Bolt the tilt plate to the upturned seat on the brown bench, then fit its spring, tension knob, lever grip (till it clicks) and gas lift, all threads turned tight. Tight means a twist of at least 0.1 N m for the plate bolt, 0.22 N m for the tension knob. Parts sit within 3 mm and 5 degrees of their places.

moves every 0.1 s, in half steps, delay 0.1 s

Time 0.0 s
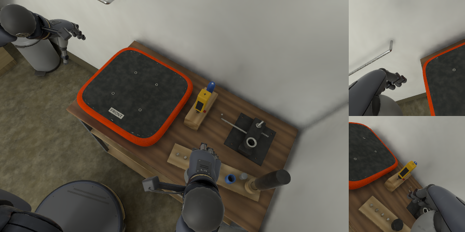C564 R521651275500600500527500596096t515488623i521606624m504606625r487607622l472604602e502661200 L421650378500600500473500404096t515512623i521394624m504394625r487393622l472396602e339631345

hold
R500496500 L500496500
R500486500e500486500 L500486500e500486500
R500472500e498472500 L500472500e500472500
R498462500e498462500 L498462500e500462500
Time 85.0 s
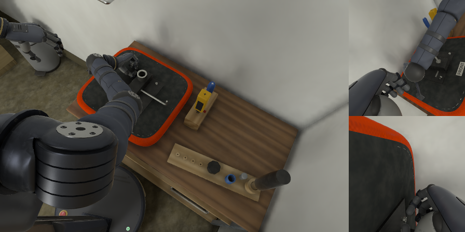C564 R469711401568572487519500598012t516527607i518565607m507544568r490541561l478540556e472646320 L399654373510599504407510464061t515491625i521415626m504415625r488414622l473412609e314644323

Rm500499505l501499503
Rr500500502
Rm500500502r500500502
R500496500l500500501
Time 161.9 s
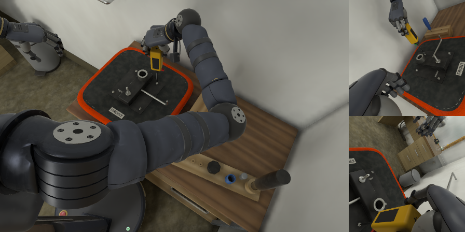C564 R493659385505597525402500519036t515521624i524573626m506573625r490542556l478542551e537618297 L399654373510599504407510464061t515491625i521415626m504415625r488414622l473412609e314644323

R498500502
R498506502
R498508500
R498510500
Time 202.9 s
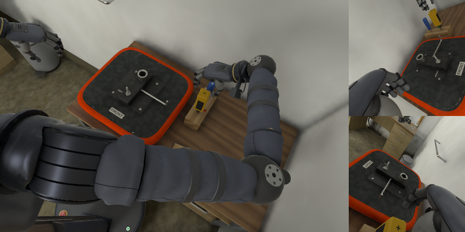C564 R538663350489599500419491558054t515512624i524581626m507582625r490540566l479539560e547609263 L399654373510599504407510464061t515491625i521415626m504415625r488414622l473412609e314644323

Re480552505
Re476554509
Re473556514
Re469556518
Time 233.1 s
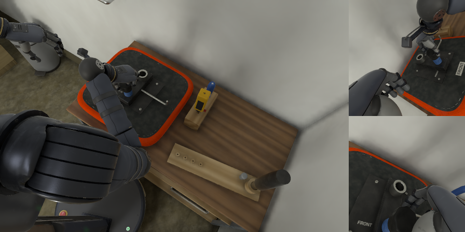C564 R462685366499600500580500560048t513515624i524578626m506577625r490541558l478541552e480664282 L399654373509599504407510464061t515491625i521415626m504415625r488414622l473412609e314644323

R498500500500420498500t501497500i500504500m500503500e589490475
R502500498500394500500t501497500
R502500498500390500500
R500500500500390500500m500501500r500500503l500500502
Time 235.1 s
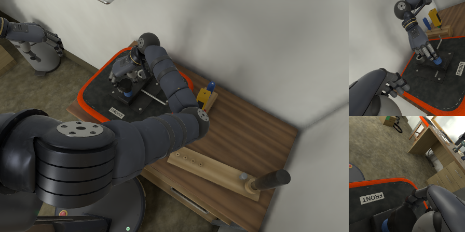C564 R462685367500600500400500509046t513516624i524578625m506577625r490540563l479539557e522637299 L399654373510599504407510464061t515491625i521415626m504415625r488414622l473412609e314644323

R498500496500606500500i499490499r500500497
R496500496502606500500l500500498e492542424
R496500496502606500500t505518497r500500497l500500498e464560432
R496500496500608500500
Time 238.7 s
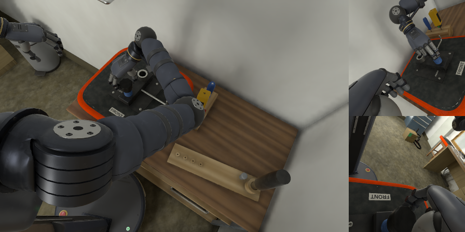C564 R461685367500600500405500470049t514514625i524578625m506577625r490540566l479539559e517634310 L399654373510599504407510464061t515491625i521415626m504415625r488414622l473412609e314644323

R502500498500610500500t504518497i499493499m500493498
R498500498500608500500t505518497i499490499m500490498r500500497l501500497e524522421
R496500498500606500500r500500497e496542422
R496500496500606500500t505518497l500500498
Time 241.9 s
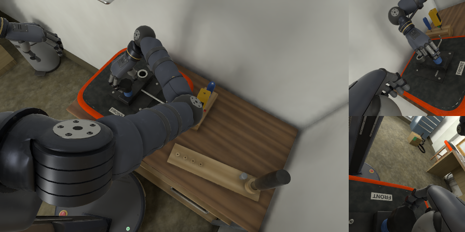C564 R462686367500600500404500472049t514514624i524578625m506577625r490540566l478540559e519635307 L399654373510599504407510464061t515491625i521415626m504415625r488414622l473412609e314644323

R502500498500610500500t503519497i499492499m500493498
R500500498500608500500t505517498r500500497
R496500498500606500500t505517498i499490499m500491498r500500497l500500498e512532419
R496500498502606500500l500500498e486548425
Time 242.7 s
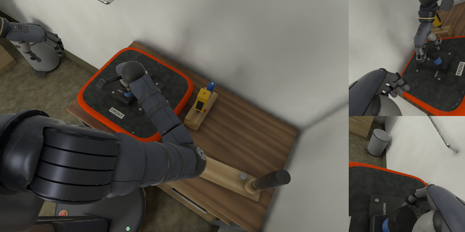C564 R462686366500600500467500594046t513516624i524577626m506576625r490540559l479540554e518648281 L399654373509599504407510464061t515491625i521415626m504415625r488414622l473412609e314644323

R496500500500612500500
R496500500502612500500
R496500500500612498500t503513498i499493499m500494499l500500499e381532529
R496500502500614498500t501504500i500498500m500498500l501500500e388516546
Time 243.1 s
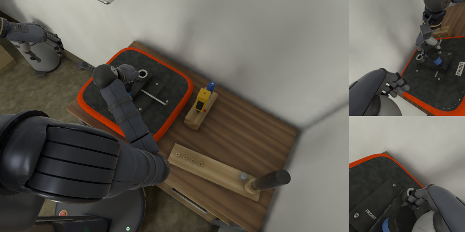C564 R462686366499600500547501588046t514516624i524577626m506576625r490541558l478541552e494662278 L399654372509599504407510464061t515491625i521415626m504415625r488414622l473412609e314644323

R496500502500602498500t500499500i500501500m500501500l500500501
R496500500500560498500t500498500i500502500m500502500l500500501
R496500500500522498500t501497500i500504500m500503500
Rt501496500m500502500
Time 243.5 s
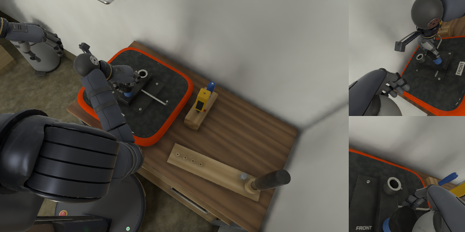C564 R462686366500600500588500548050t513514624i524580626m506579625r490541558l478541553e475664286 L399654373510599504407510464061t515491625i521415626m504415625r488414622l473412609e314644323

Rm500502500
R500500500500490500500
R500500502500450500500t501500500r500500502l500500502
R500500500500410500500r500498503l501498503e600494464
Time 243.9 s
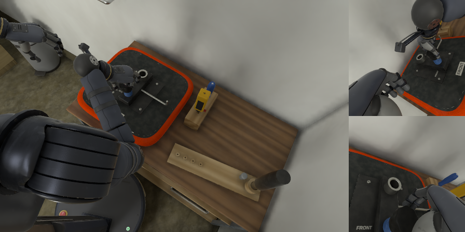C564 R461686367500600500584500554056t514511624i524582626m506581625r490541558l478541553e475664286 L399654373510599504407510464061t515491625i521415626m504415625r488414622l473412609e314644323

R502498498500392500500t501501500m501500500r500499506l500499503
R504498498500388502500
R502498500500388502500l500500502
R498498500502390502500r500500502
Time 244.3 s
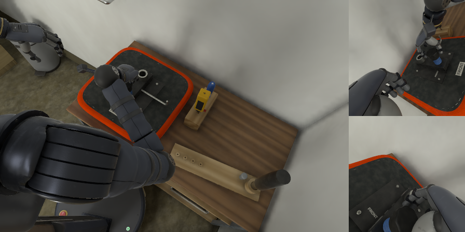C564 R462686366501600499509501600055t515511624i524582626m506581625r490540564l478540556e504658278 L399654372510599504407510464061t515491625i521415626m504415625r488414622l473412609e314644323

R498498500500390502500l500500502
R500498500500390502500r500500502l500500502
R502498502500394502500
R502498502500398502500r500501501l501499501
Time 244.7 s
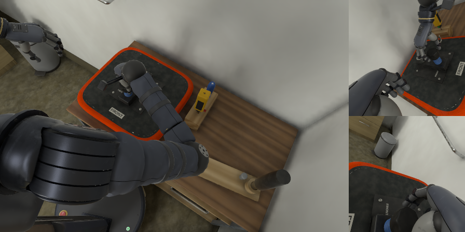C564 R461686366501600499434501575055t515511624i524582626m507581625r490539566l478540559e523643284 L399654373510599504407510464061t515491625i521415626m504415625r488414622l473412609e314644323

R502498502500398502500e521450563
R502498502500398502500
R500498502500394502500
R498498502498390502500t500503500i500497500m500497500
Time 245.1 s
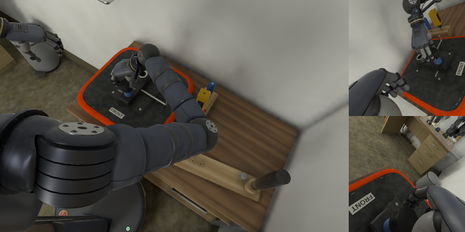C564 R462686366501600500400501506055t515511624i524582626m507581625r491540566l479539559e524635299 L399654373510599504407510464061t515491625i521415626m504415625r488414622l473412609e314644323

R500498502498390502500t500505500i500495500m500495500
R500498502500396500500t500505500m500495500
R498498500500464500500t500501500i500499500m500499500
R498498500500552500500t500506499i500497499m500497499r499500499
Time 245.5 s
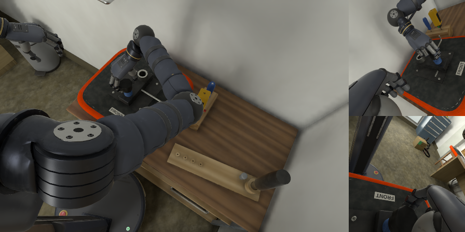C564 R461686367500600500414500448049t515513624i524578626m507578625r491540566l479539559e515632313 L399654373510599504407510464061t515491625i521415626m504415625r488414622l473412609e314644323

R502500498500600500500t500513498i499495499m500495498r500500497l500501498
R504500496500610500500t502519497i499492499m500493498l501500497
R502498496500610500500t504517498r500500497l501500497
R498498496500608500500t505517498i499490499m500491498r500500497l501500498
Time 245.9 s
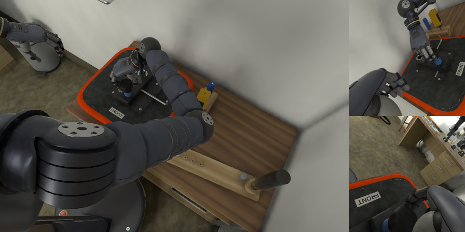C564 R462686367501600500403501523046t512516624i524578625m506577625r491540563l479539557e525636296 L399654373510599504407510464061t515491625i521415626m504415625r488414622l473412609e314644323

R498500496500604500500t506517498l500500498e510526429
R498500496500602502500r500500497l500500498
R496500496502604502500r500500497l500500498
R494500496502608500500e438568457
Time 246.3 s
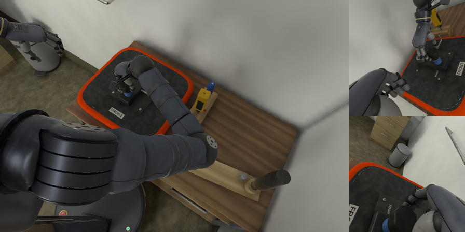C564 R462686367500600499439501579046t513516624i524578625m506577625r491540560l479539554e525641286 L399654373510599504407510464061t515491625i521415626m504415625r488414622l473412609e314644323

R494500498500610500500r500501497l500501498
R494498498500612500500
R494498498502612500500
R494500500502612500500t506517497r499501499l500501499
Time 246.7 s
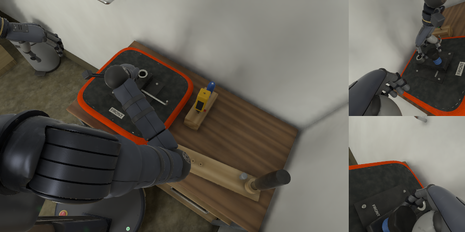C564 R463686366499600500527500596046t513516624i523577625m506576625r491541557l479540552e502659279 L399654373509599504407510464061t515491625i521415626m504415625r488414622l473412609e314644323

R494500500500612498500t503509499i500495499m500496499r500501500e374534533
R494498502500612498500t500501500i500501500m500501500r500500501l500500501
R494498502500562498500t500498500i500502500m500502500r500499501l500499501
R496498502500474500500t501497500i500503500m500503500r500499500
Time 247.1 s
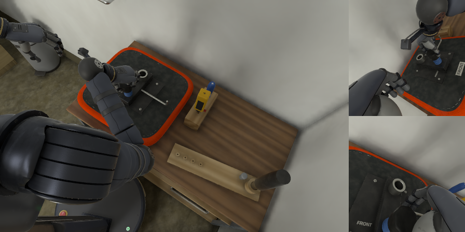C564 R462686366500600500581501558049t512515624i524579625m506578625r491541558l478541552e482663284 L399654373509599504407510464061t515491625i521415626m504415625r488414622l473412609e314644323

R500500502502412500500t501496500i500503500m500502500e596486469
R502500498502392500500i500502500
R502498498500390500500
R500498500500390500500t501500500m500501500r500500502l500500503
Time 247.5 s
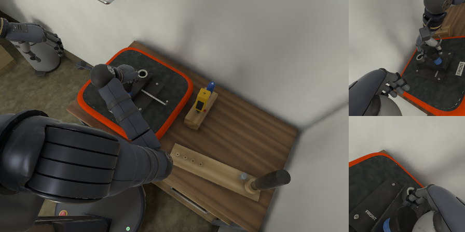C564 R462686366501600499522500598055t513511624i524582625m506581625r491540558l478540553e503658280 L399654372509599504407510464061t515491625i521415626m504415625r488414622l473412609e314644323

R498498500500390502500r500501505
R498498500500390502500t502501500r500500505
R502498502500392502500l500500502
R504498502500396504500r499500502
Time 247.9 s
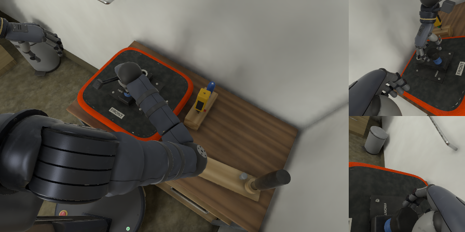C564 R461686366501600499443501582055t514512624i524582625m506581625r491540562l478540556e523644284 L399654373510599504407510463061t515491625i521415626m504415625r488414622l473412609e314644323

R502498502500400504500r499500502l500500502e535442558
R500498504500402502500
R502498504500400500500r500500502l501500502
R500498502500394502500r500500502
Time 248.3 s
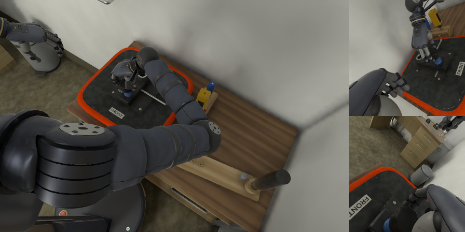C564 R462686366501600500402501520055t515512624i524582625m506581625r490540564l478540558e526635297 L399654373510599504407510464061t515491625i521415626m504415625r488414622l473412609e314644323

R498498500500392502500t500505500i500495500m500495500l501499502
R498498500500390500500
R500498502500410500500t500505500i500495500
R498498502498490500500i500499500m499500500
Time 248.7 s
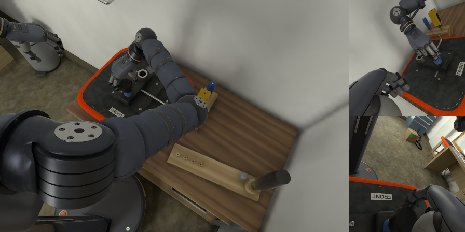C564 R462686366500600501412500452049t515514624i524578625m506578625r490540566l479539560e518632310 L399654373509599504407510464061t515491625i521415626m504415625r488414622l473412609e314644323

R500500500500570498500t500510499i500496499m500497499r500500498l500501498
R502502496500604498500t500517498i499493499m500494499r500500497l501500497
R502500496500610500500t503518498l501500497
R500500496500610502500t505519497i499491499m500492498r500500497l501500497
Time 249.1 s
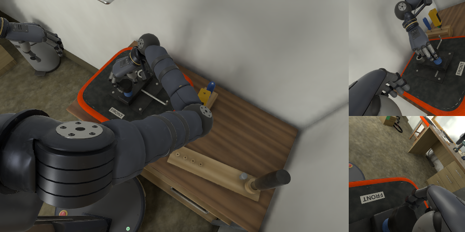C564 R462686367501600500400501509046t512516624i524578625m506577625r490540564l479539557e524635300 L399654373509599504407510464061t515491625i521415626m504415625r488414622l473412609e314644323

R496500496500606502500t506518497i499490499m500491498r500500497e516530419
R496500496500604500500l500500498e490548424
R496500496502602500500t506518497r500500497l500500498
R496500496502604500500e453558448
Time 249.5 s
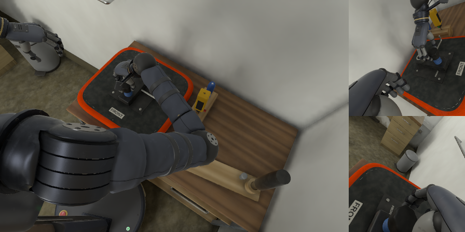C564 R462686367500600499429501570046t512516624i524578625m506577625r490540561l479539555e526640287 L399654373510599504407510464061t515491625i521415626m504415625r488414622l473412609e314644323

R494500498500608500500t507518497r500501497l500501498
R494500498500612500500
R494500498502612500500
R494500500502612500500r500501498l500501499
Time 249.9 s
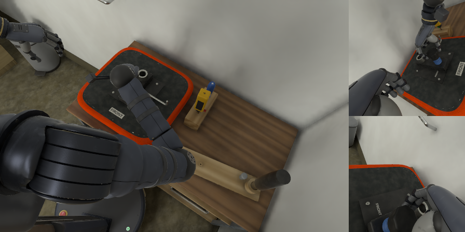C564 R463686366500600500512500599046t514516624i524578625m506576625r490541558l478540552e506657278 L399654373509599504407510464061t515491625i521415626m504415625r488414622l473412609e314644323

R494500502500612498500t505516498i499491499m500493499
R494500502500612498500t502507500i500496500m500497500r500500499e372530537
R494500502500610498500t499500500i500501500m500501500r500499501l500499501
R494500502500574498500t500498500i500502500m500502500
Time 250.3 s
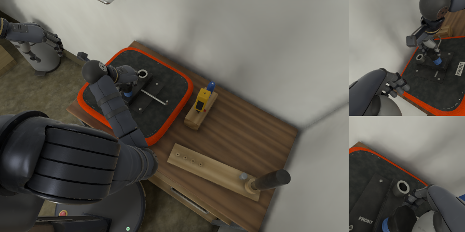C564 R462686366499600500575501566047t513515625i524578626m506577625r490541557l478541552e485664282 L399654372509599504407510464061t515491625i521415626m504415625r488414622l473412609e314644323

R494500502500530498500t501497500i500504500m500503500r500500501
Ri500503500m500502500
Rt501498500
R500500500500498500500
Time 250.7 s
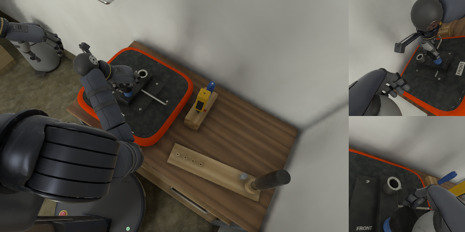C564 R462686366500600500588500547053t513512625i524582626m506581625r490541558l478540553e475664286 L399654373510599504407510464061t515491625i521415626m504415625r488414622l473412609e314644323

R500500502500464500500t500499500
R502500502500418500500e590494465
R504500498500396500500
R502498496500390502500r500500502l501500501e626470469
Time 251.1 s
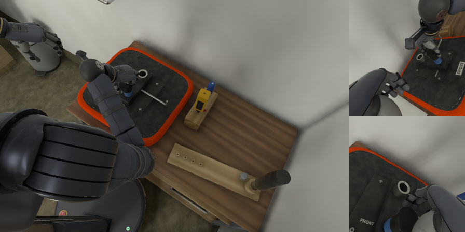C564 R462686367501600499555500584055t514511625i524582626m506581625r490541558l478540553e490663281 L399654373510599504407510464061t515491625i521415626m504415625r488414622l473412609e314644323

R500498498500390502500t501500500m500501500r500499504l501499502
R500498502502390502500l501498503
R498498502500390502500m501501500r500498503l500499505
R500498500500390502500r500500502
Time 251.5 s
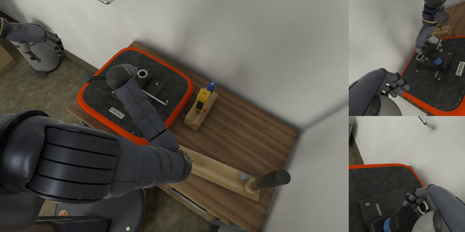C564 R461686366501600499474501597055t514511625i524582626m506582625r490540562l479538556e515651280 L399654373510599504407510464061t515491625i521415626m504415625r488414622l473412609e314644323

R502498500500394502500r500500502
R504498502500398504500r500500502
R502498504500400504500r500500502l501500501
R500498504500400502500
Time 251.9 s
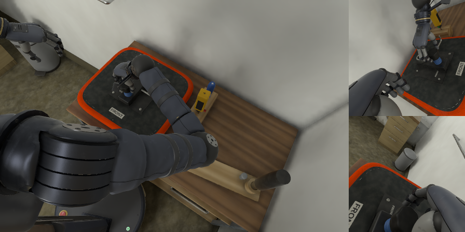C564 R462687366501600500414501550055t515511625i524582626m507582625r490539565l479539559e526638290 L399654373509599504407510464061t515491625i521415626m504415625r488414622l473412609e314644323

R498498502500398502500
R500498500500394500500r500501501
R500498500500390500500t500505500i500495500m500495500
R500498502500390500500
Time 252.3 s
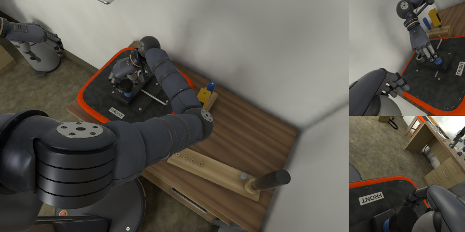C564 R462686366500600501404500473054t515512625i524581626m507581625r491540566l479539559e520634307 L399654373509599504407510464061t515491625i521415626m504415625r488414622l473412609e314644323

R498498502498432500500i500495500m500495500
R498500500498518500500t500502500i500499500m500499500
R500500498500584498500t500510499i499497499m500497499r500500498l500501499
R504500496500608500500t501517497i499494499m499494498r500500497l500500497e554514417
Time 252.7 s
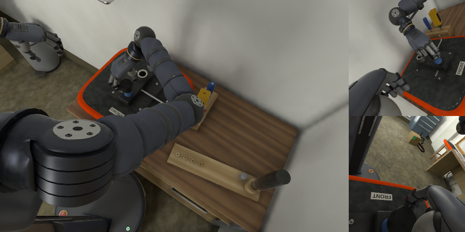C564 R461686367500600500407500464049t514513625i524578626m507577625r491540566l479539559e517633311 L399654373510599504407510464061t515491625i521415626m504415625r488414622l473412609e314644323

R502500498500610500500t503518497i499493499
R498500498500608500500t504518497i499490499m500491498r500500497l501500497
R496500498502606500500m500490498r500500497e499546414
R496500498502606500500t504518497m500491498l501501498e469568416
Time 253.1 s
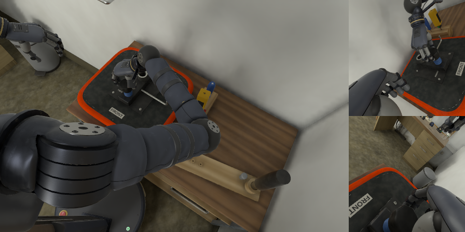C564 R462686367501600499410501543046t513516624i524578625m506577625r491540562l479539556e526636294 L399654373510599504407510464061t515491625i521415626m504415625r488414622l473412609e314644323

R498500496500608500500r499500497l500500498
R498500498500610500500e437566447
R496500498502610500500t505518497r500500497l500500498
R496500498502612500500
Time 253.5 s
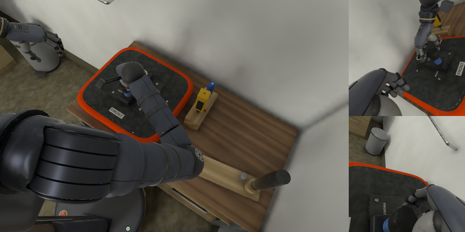C564 R462687366500600499469501595046t513515624i523577625m506576625r490540559l479539554e517649280 L399654373509599504407510464061t515491625i521415626m504415625r488414622l473412609e314644323

R496500500500612500500
R496500500500612498500t506518497r500501499l500501499
R496500500500612498500t504512499i500494499m500495499e384530532
R496500500500612498500t500503500i500499500m500499500r499500500l500500501
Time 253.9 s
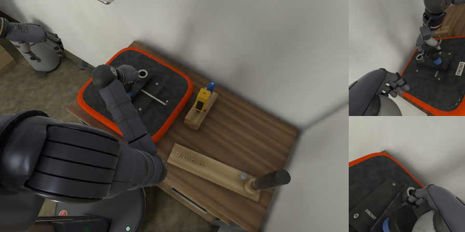C564 R462687366499600500549501587046t514516624i523578625m506576625r491540557l479540552e492662277 L399654372509599504407510464061t515491625i521415626m504415625r488414622l473412609e314644323

R496498502500584498500t499499500i500501500m500501500r500499501l500499501e414506539
R496498502500502498500t500498500i500503500m500503500
R498500500500428500500t501496500i500503500m500503500e581492474
R502500498500396500500
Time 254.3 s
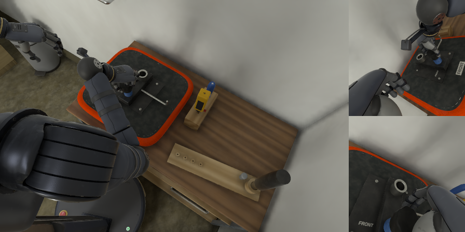C564 R461687367500600499565500576052t513513624i524580625m506580625r491540558l478539553e485664281 L399654373510599504407511464061t515491625i521415626m504415625r488414622l473412609e314644323

R504500498500390500500
R500498500500390502500t501500500m500501500r500500502l501500502
R498498502500390502500l501500503e622438501
R498498500502390502500t502501500r499501505l500499503
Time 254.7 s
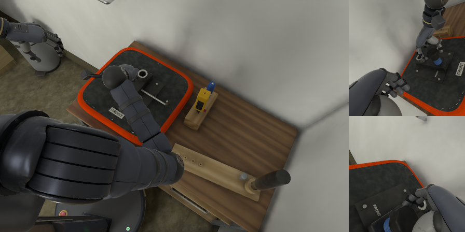C564 R461687366501600499486501599055t513511624i524581625m506581625r491540560l479539554e511654278 L399654373510599504407510464061t515491625i521415626m504415625r488414622l473412609e314644323

R502498500500390502500l500499503
R504498502500394502500r500500502l500500502
R502498502500396502500r500500502l501500502
R500498502500396502500r500500502
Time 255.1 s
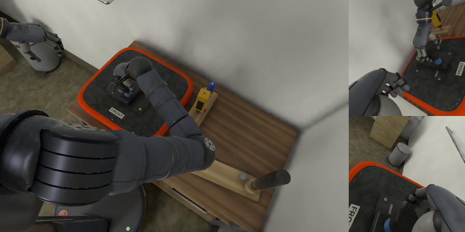C564 R462687366501600500425501566055t515512624i524581625m506581625r490540563l479539557e524642285 L399654373509599504407510464061t515491625i521415626m504415625r488414622l473412609e314644323

R500498504500394502500l500500502
R500498504498392502500r500500502
R500498502498392502500t500504500i500496500m501496500r500500501
R498498500500390500500t500505500i500495500m501495500
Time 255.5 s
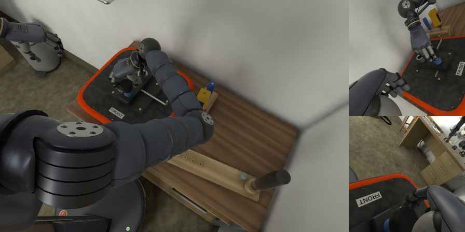C564 R462687366500600500402500482053t515512624i524581625m506581625r490540566l479539559e521635305 L399654373509599504407510464061t515491625i521415626m504415625r488414622l473412609e314644323

R498498500500404500500t500505500i500495500
R498498502500482500500t500502500i500499500m500499500
R500500500500564500500t500509499i500497499m500497499r500500498l500501499
R502500498500602500500t500516498i499494499m499494498r500500497l501500497
